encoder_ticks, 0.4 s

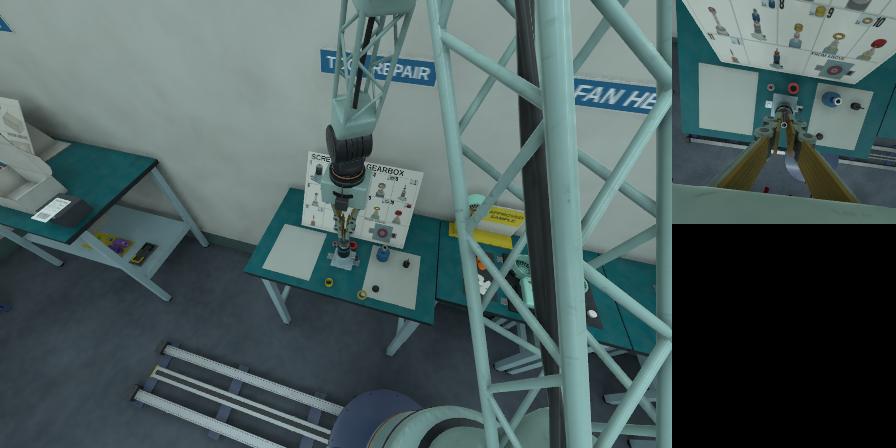R joints -35 38 125 0 17 33, 536 351 180, 0 0 -100, 3 -100 0, 9. Torso joints 225. Camera 51 232 864, 58 18 -79, 29 -96 0
1652,2481,3471,2046,2241,2424,9,225

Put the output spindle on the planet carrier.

1652,2482,3470,2047,2241,2422,22,225
